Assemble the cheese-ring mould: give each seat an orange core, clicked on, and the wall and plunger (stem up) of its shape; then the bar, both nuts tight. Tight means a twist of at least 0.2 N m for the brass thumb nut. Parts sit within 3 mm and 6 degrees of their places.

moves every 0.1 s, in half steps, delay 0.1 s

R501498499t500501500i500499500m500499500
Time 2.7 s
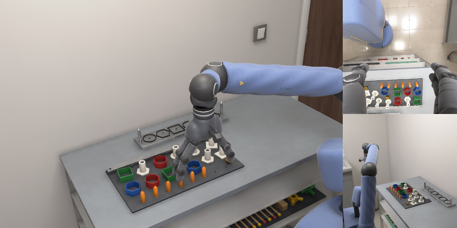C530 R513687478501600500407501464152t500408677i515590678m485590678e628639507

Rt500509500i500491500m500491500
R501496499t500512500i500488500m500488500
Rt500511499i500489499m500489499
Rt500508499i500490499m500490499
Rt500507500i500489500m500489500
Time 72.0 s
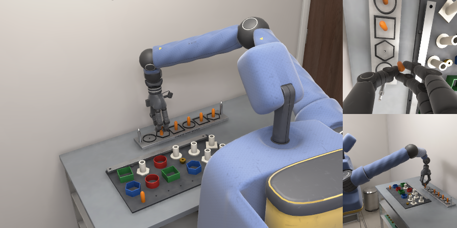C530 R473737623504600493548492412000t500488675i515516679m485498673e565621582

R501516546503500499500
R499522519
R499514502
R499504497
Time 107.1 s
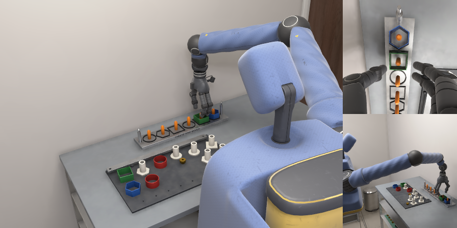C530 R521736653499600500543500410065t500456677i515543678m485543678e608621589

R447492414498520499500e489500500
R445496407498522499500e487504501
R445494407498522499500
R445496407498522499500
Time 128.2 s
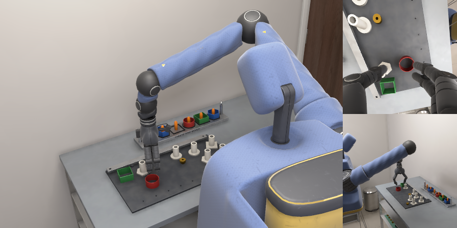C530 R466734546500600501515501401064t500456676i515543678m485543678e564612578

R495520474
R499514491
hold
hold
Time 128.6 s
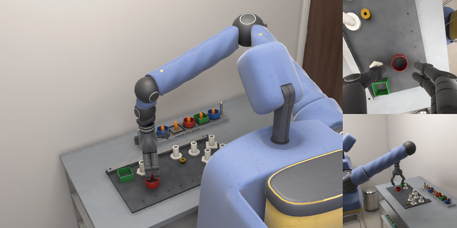C530 R466737543500600500515500401064t500456676i515543678m485543678e562615579

hold
R496512499
R497528501
R498546499
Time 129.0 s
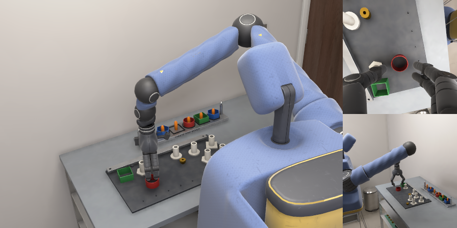C530 R466740543500600500515500401064t500456676i515543678m485543678e561617579

R498552499t500504500i500496500m500496500e486532507
R499546497t500505500i500495500m500495500
R499530497t500505500i500495500m500495500
R501514498t500505500i500495500m500495500
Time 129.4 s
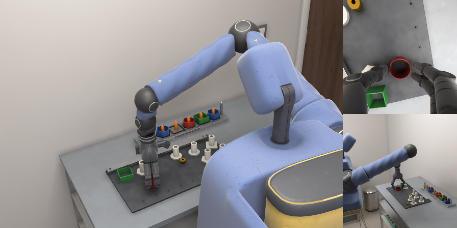C530 R465750543500600500515500401056t500460677i515539678m485539678e559622580

Rt500505500i500495500m500495500
Rt500505500i500495500m500495500
Rt500501500i500499500m500495500
Rm500499500
Rt500505499i500497499m500498499
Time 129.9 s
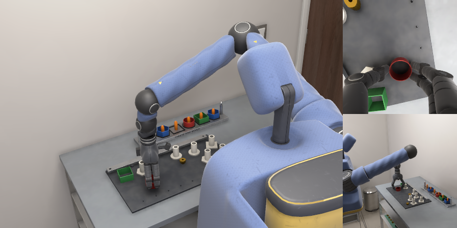C530 R466751543500600500515500401049t500463677i515536678m485534678e559623581

Rt500509498i500494499m500495499
Rt500512497i500492498m500493498
hold
Ri500491498m500492498
R499496497
R499484497
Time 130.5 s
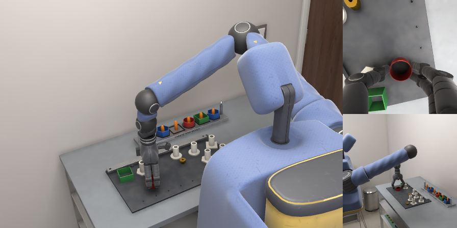C530 R466751543500600500515500401047t500465676i515535678m485534678e559623581

R498466499
R498444504
R499430513500496500500
R497432533500494500500
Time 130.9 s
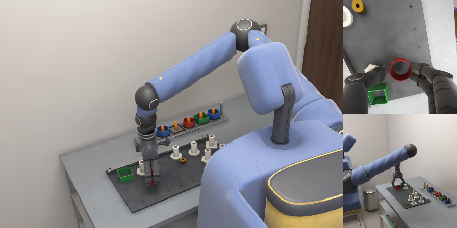C530 R465742544500600500515500401047t500465676i515535678m485534678e562617579

R495444556501492498500e521464491
R494464579501490498500e519478497
R491478596500488500500e517488500
R490484604500488500500
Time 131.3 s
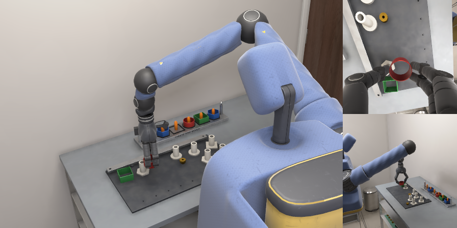C530 R465732559500600500522500402047t500465676i515535678m485534678e567611579

R490482604500488500500
R490482604502486501500
R493482603502486501500e495496496
R493482603502486501500e488494493
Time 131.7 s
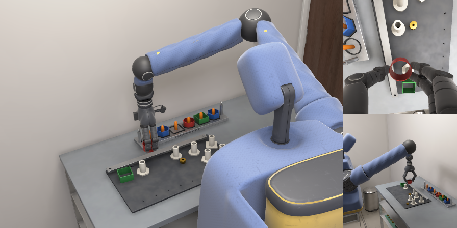C530 R463729579500600499530499405047t500465676i515535678m485534678e568610579

R490482604502486501500
R490486604503488499500
R493490603503488499500
R492494600502488501500
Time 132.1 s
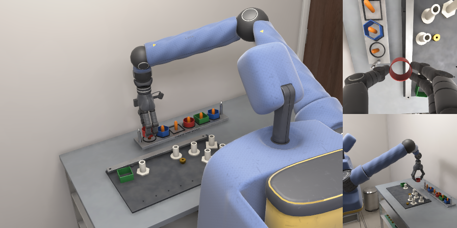C530 R461726602500600498539498408047t500465676i515535678m485534678e564610577

R492502589502490501500
R495522567502494501500
R495540539504496500500
R498542516
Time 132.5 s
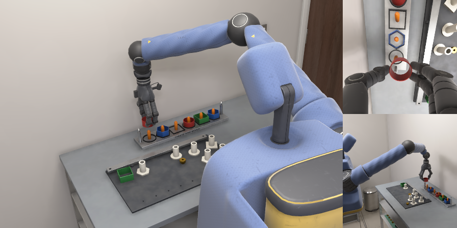C530 R460727621500600497546498411047t500465676i515535678m485534678e558614576

R498532504502498501500e490520504
R500516496e494512504
R500504496
hold
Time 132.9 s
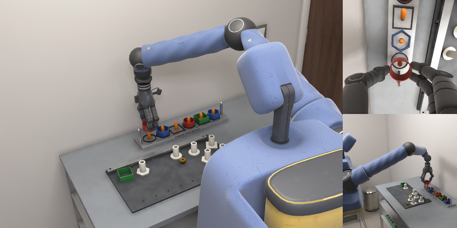C530 R459735624500600498548498412047t500465676i515535678m485534678e556617577

hold
R497512497
R496526498503500499500
R498542499
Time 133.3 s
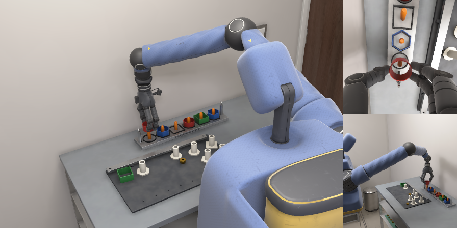C530 R459737624500600499548499412047t500465676i515535678m485534678e555620578

R498548499
R501544498
R499530497
R499516497
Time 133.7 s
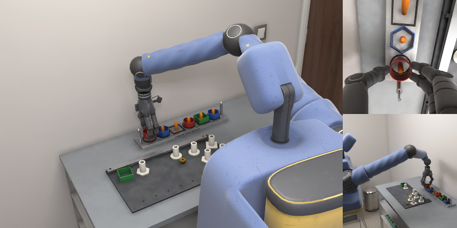C530 R459747624501600499548499412047t500465676i515535678m485534678e555625580

R500510496
R502504496501502498500
hold
hold
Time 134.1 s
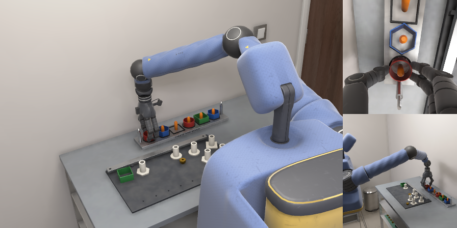C530 R459749624501600500547499412047t500465676i515535678m485533678e554626580

R499500497t500507499i500494499m500494499
Rt500502500i500498500m500498500
Rt500499500i500501500m500501500
Rt500498500i500502500m500502500
R499502497t500497500i500503500m500503500
R499498497t500496500i500504500m500504500
R499480497t500493500i500506500m500507500
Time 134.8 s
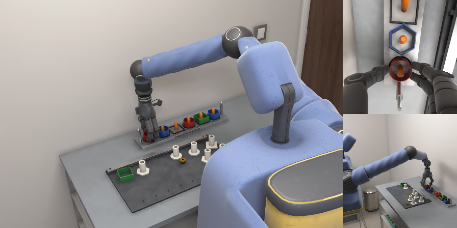C530 R459749624501600500547499412052t500462677i515537678m485536678e554626580

R499460497
R499436497
R500420496t500505500i500495500m500495500
R507418492500502500500t500512500i500488500m500488500e507456483
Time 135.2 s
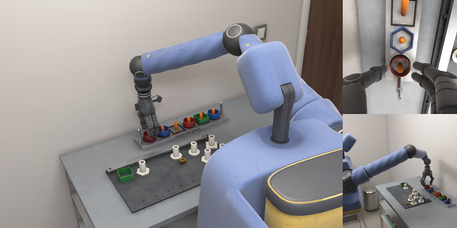C530 R459740624501600500547499412064t500456677i515542678m485542678e555619578

R518434483t500512500i500488500
R540460471500504500500t500501500i500499500m500499500
R562484454t500505499i500497499m500497499
R579500443500504500500t500501500i500499500m500499500
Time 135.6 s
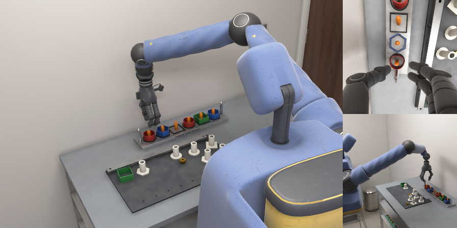C530 R464728621501600500545500411043t500466677i515532678m485532678e562612577

R584504437500504500500t500506499i500495499m500496499
R586506436498506499500t500507498i500494499m500494499e592490518
R587508434498506499500t500502500i500498500m500498500e592492513
R587508434498504499500t500501500e591496511
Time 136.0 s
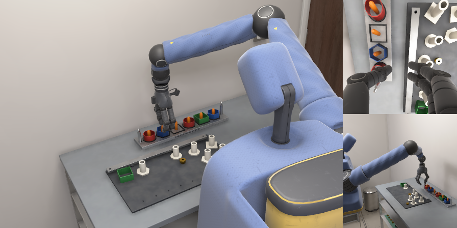C530 R482729608500600501542501409036t500471676i515529677m485529677e583608582

R587508434498504499500t500504500i500497500m500498500e589500510
R588506437498506499500t500500501i500500501m500500501e588502507
R589508435t500503500i500497500m500497500e587504505
R587508434498504499500t500497501i500501501m500501501e584504500
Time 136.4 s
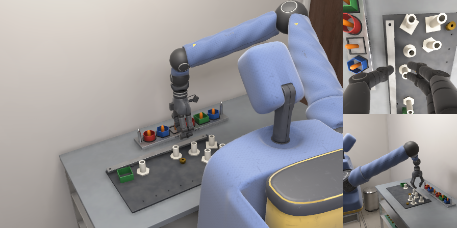C530 R503732593500600501538501408032t500473676i515527678m485528678e608607583

R584506437498504499500i500501500e581504498
R576508445498504499500e571506496
R562510454
R539518468
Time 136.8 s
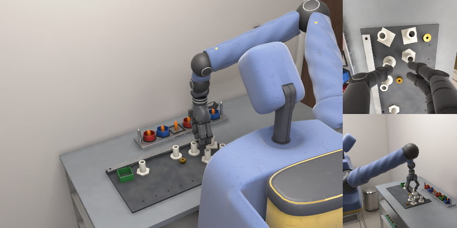C530 R521734581499600501536501407034t500471676i515528678m485528678e624607582

R517522485
R505516493
hold
R499496497
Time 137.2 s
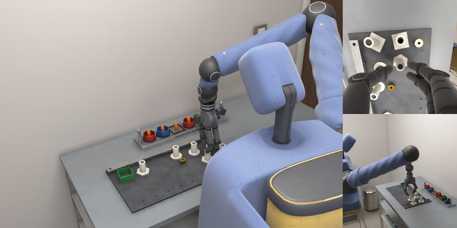C530 R525738578499600500536501407035t500471677i515528678m485528678e626609583

hold
R499498497
R496512499
R496524499t500504500i500496500m500495500
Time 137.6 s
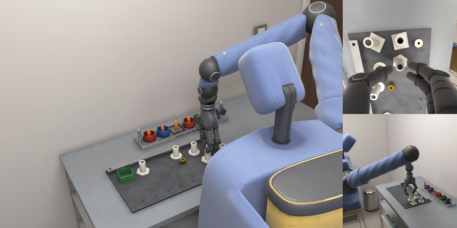C530 R525738578500600500536501407035t500471677i515528678m485528678e625610583

R496530499499500497500t500505500i500495500
R499526497t500505500m500494500
R500514496t500505500i500495500m500494500
Rt500505500i500495500m500495500
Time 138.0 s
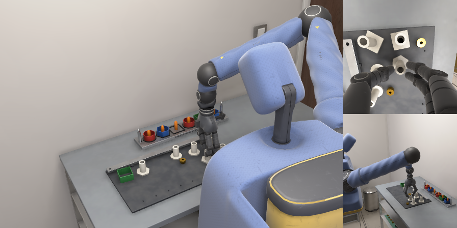C530 R524744578501600500536499407026t500475676i515524678m485523678e623613585

Rt500505500i500495500m500494500
Rt500505500i500495500m500494500
Rt500501500i500499500m500499500
Rt500504498i500497499m500497498
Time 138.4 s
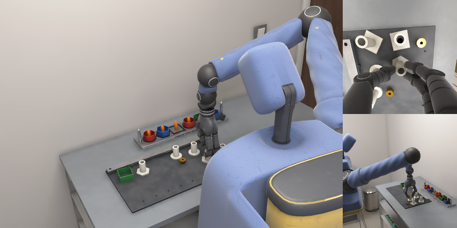C530 R525744578501600500536500407017t500479677i515520678m485518679e623613585

Rt500508497i500495498m500495498
Rt500511496i500493497m500493497
Rt500510496
Rt500510496i500492497m500492497
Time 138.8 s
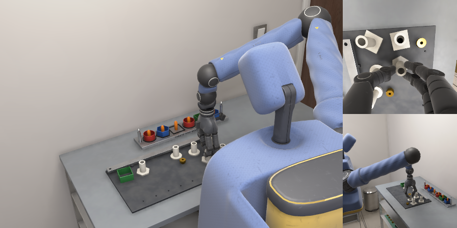C530 R525744578501600500536499407015t500481676i515519678m485518678e623613585

R498496499
R498484499e506490496
R499468502e510480491
R503448514e519474486
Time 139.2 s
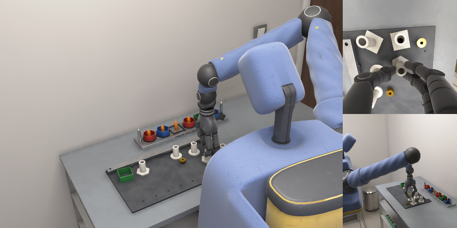C530 R525742578501600500536500407015t500481676i515519678m485518678e624611584

R506436533e524474484
R510436560e526476485
R513446581500498500500e524482488
R516464595e516492493
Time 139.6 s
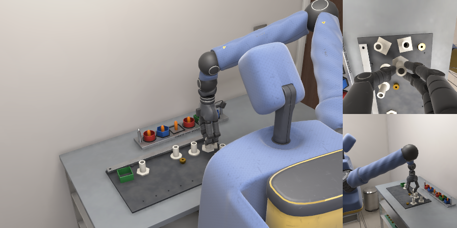C530 R526730588500600500536500407015t500481676i515519678m485518678e629605580

R519478598501498498500e504500500
R518484600501496498500e497504503
R517486602501496498500e491506505
R515486601e485506505
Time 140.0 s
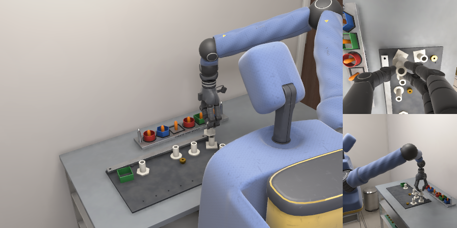C530 R530726607501600499538498408015t500481676i515519678m485518678e629605580

R517486602501498498500e481506505
R518486600e475508507
R518488600503498499500e470508510
R517488602503496499500e463510511
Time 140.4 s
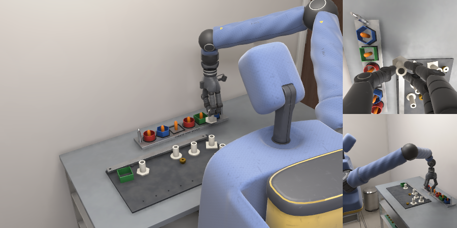C530 R534723633501600497540497408015t500481676i515519678m485518678e624606581

R517486602e455510510
R516486599501498498500
R516486595503498499500
R514490583503498499500
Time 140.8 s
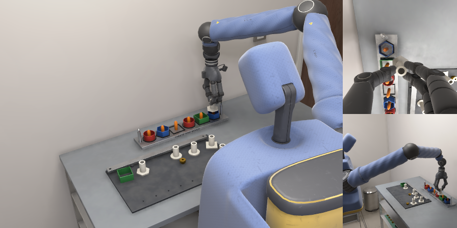C530 R538721655502600496542496409015t500481676i515519678m485518678e614608583

R512496565503498499500
R505516536
R502538512
R499542497
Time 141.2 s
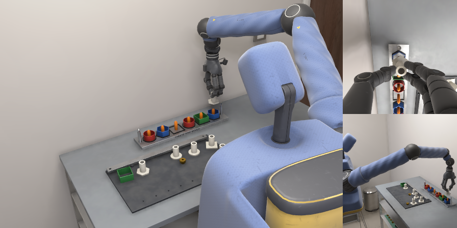C530 R540723667502600497543496410015t500481676i515519678m485518678e608612586

R499530497
R497516497
hold
hold
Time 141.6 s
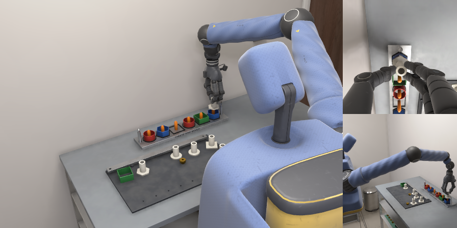C530 R540729667502600497543497410015t500481676i515519678m485518678e609615587

hold
hold
hold
R498498499498498499500
R498500499
